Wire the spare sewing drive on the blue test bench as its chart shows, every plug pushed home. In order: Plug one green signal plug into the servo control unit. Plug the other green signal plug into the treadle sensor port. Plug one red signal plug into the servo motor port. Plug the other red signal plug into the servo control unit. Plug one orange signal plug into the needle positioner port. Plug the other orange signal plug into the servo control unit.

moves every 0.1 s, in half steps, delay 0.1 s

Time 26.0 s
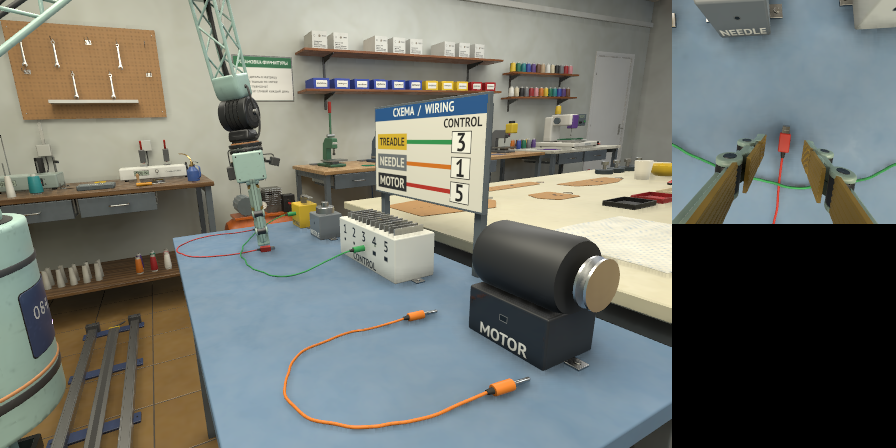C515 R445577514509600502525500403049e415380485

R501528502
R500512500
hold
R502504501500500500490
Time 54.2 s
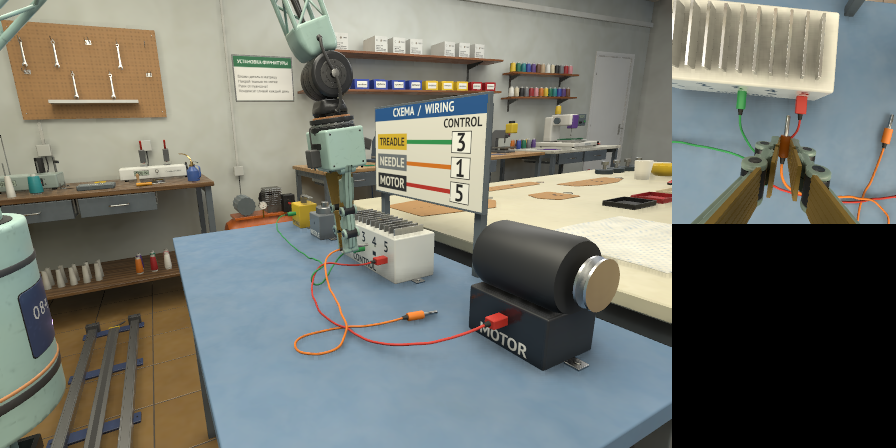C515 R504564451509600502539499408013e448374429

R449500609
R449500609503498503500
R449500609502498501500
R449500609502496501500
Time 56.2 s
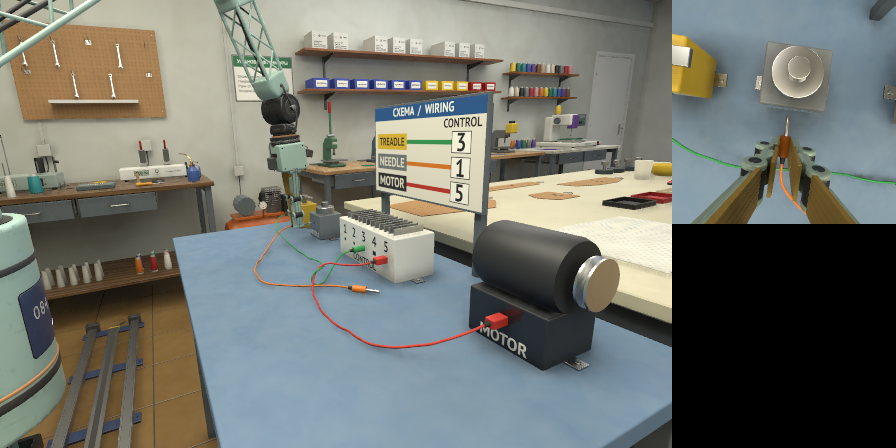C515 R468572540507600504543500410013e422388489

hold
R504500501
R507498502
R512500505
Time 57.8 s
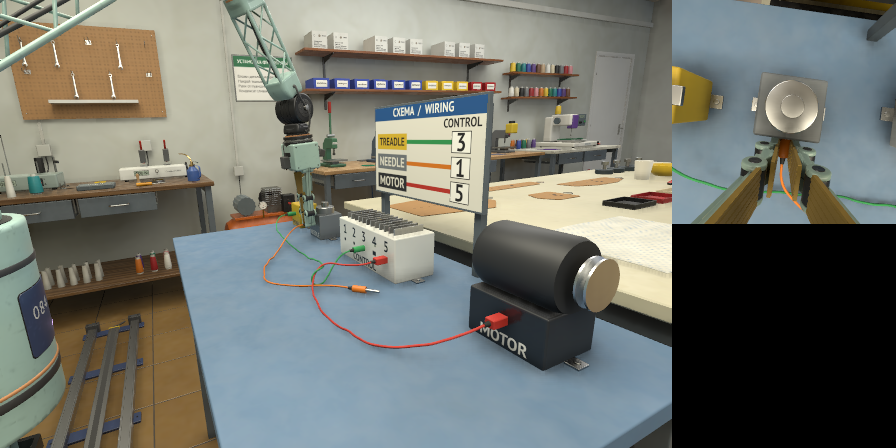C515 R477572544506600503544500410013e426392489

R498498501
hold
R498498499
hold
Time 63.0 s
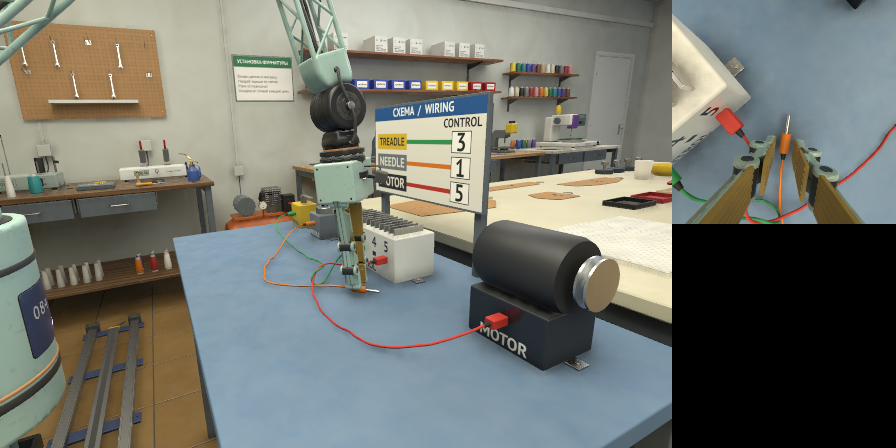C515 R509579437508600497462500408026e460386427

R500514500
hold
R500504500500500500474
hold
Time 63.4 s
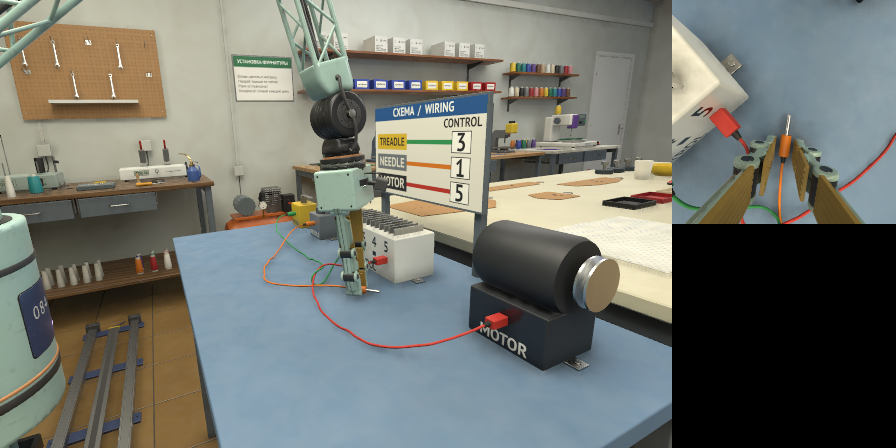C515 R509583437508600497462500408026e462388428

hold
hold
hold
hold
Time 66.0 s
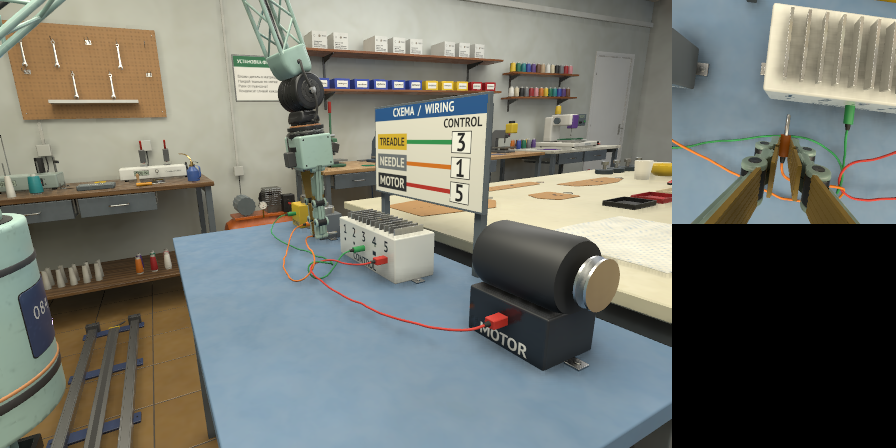C515 R488568489507600502543499410013e438378457

R516514506
hold
hold
hold
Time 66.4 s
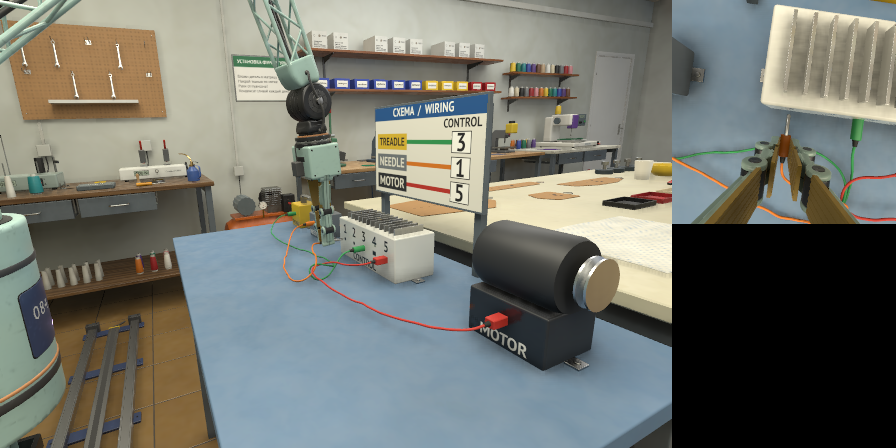C515 R492572490507600504544500410013e442382459

R502500501
R507500504
R512500505
R512500507
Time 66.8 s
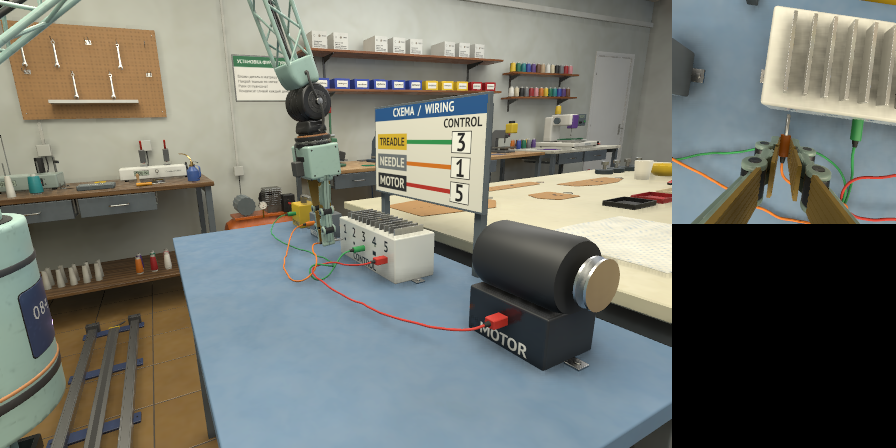C515 R492572491508600504544500410013e442382459

R515500508
R519500509
R524500510
R521500509
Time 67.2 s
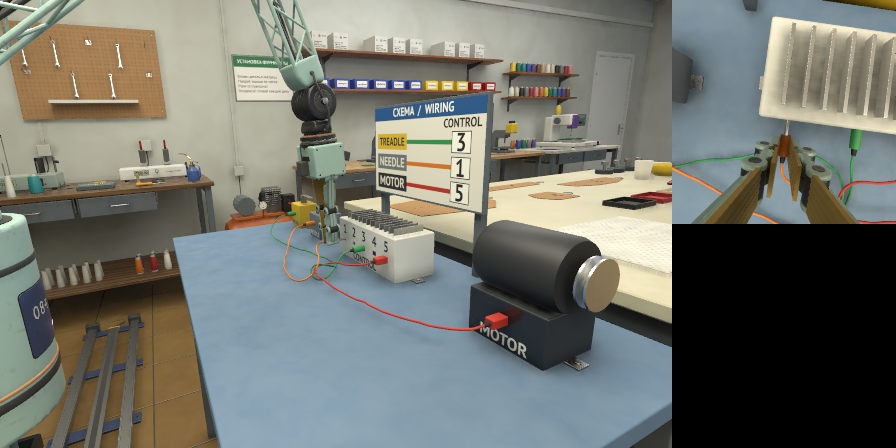C515 R496572492507600504543500410013e443383459

R522500511
R522500513
R522500513
R520500511
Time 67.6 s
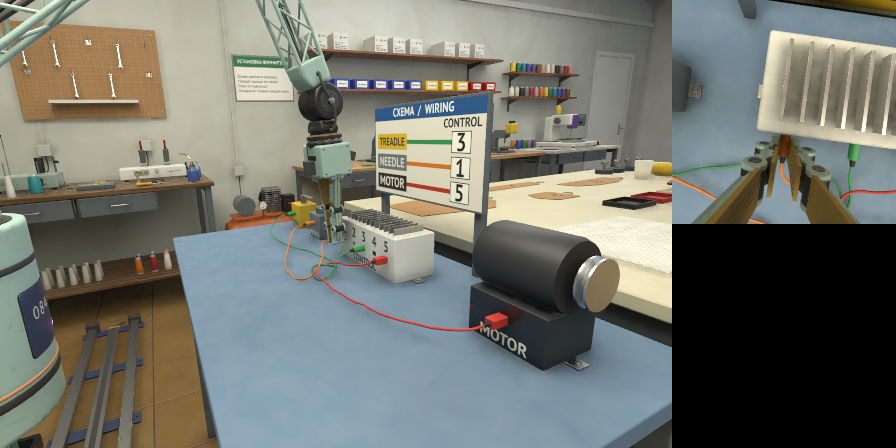C515 R499572494507600504544500410013e445385460

R517500508
hold
R507500504
R498500501
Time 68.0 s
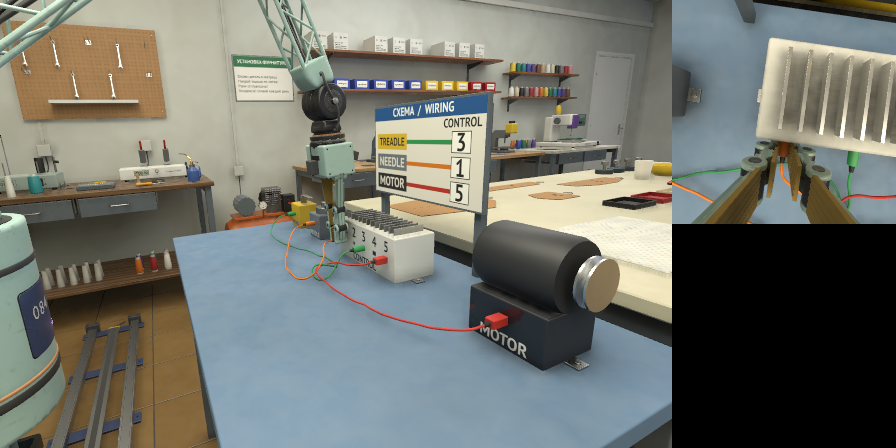C515 R500572494507600503544500410013e445386460

hold
hold
hold
R498498499500500500523
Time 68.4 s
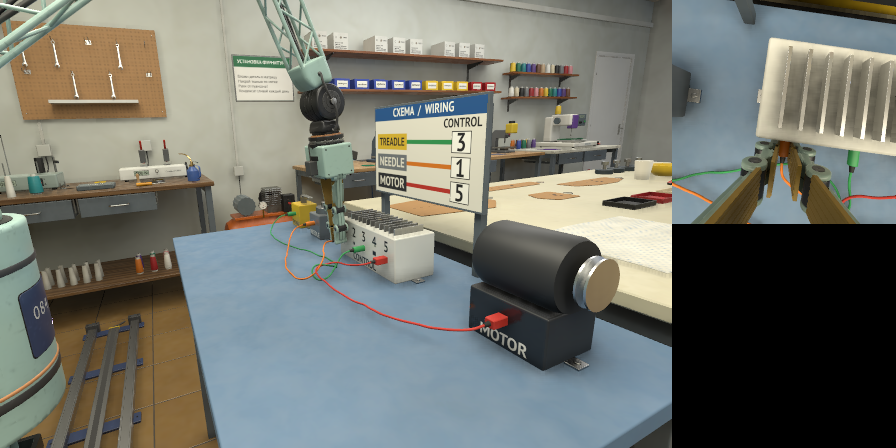C515 R500572494508600504544500410013e445385460

hold
hold
hold
hold
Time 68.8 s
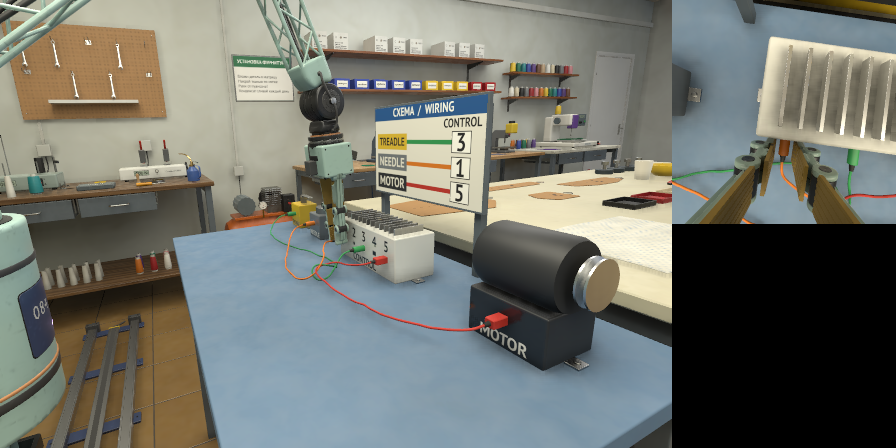C515 R500572494508600504544500410032e445385460

hold
R500494500
R498480501
R491460496
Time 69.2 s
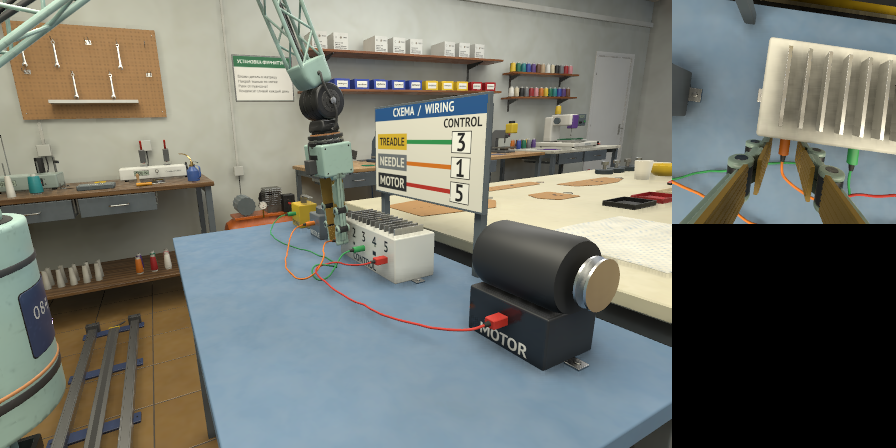C515 R500572494508600504544500410036e445385459

R478440489
R461430480
R445428474
R436436470
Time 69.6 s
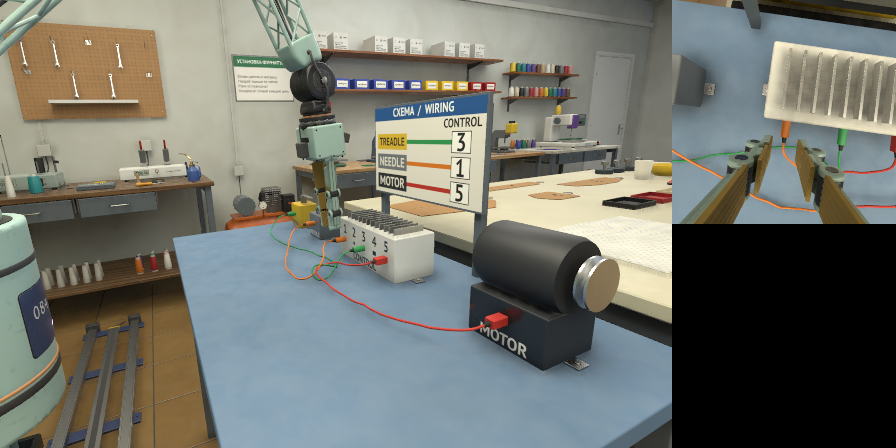C515 R494559492509600504544500410036e437376455

R435446468
R444458470
R459472478
R476486488
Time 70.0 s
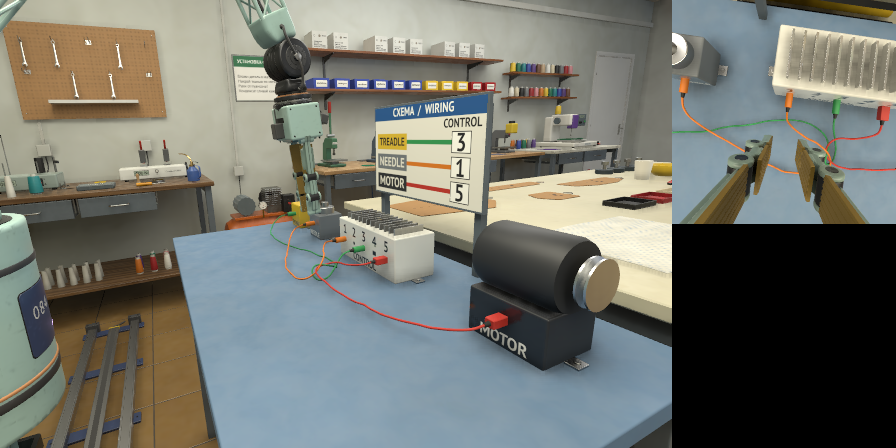C515 R483549486509599505544500410036e425364448

hold
hold
R500502500
hold
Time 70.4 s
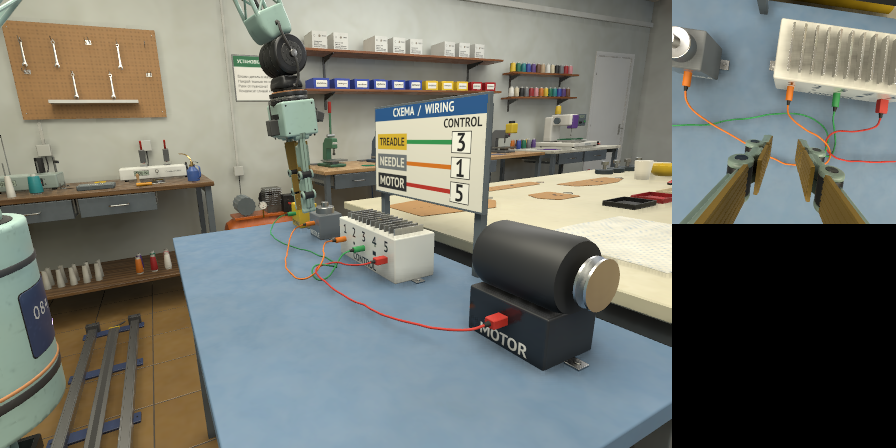C515 R480547485508600504544500410036e423362447

R500500500
hold
hold
hold
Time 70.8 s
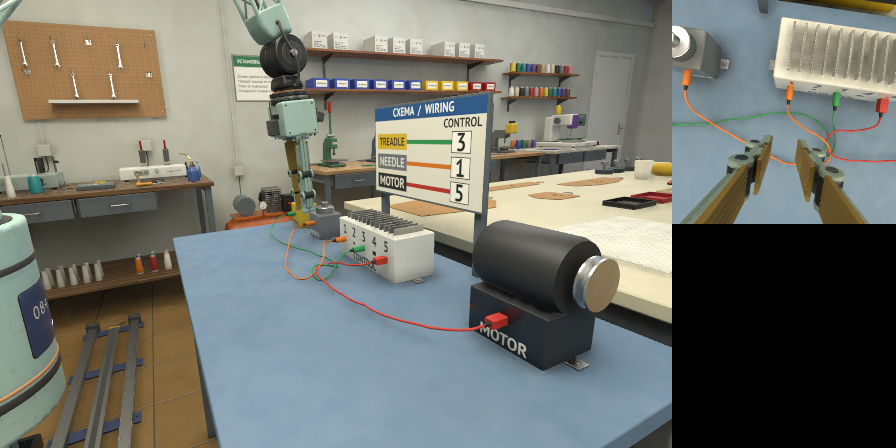C515 R480547484508600504544500410036e423362447

hold
hold
hold
hold
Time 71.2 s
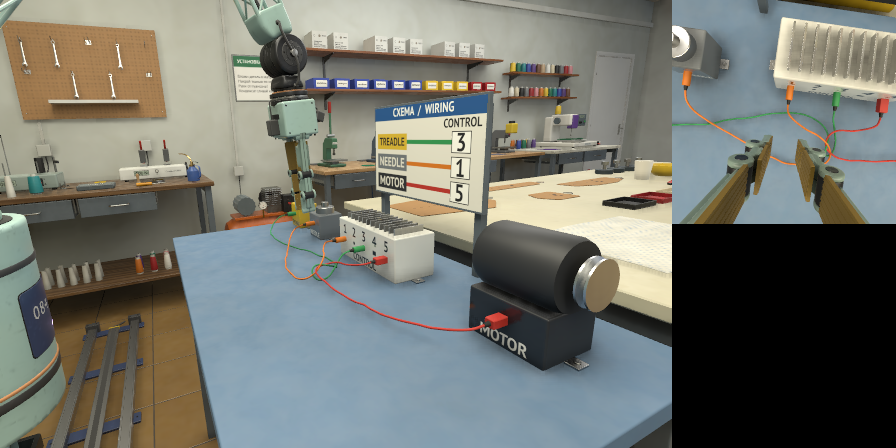C515 R480547484508600504544500410036e423362447

done
